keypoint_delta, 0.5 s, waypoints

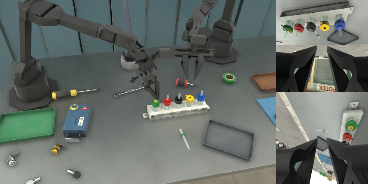R 69 585 614, 44 84 -32, -7 39 92, 20. L 205 588 720, -3 71 -70, 100 2 -2, 23. Camera 1567, 0 68 73, 100 -1 0

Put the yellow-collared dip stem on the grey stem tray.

R468474465439536527486507511 L400528490492466470492467474
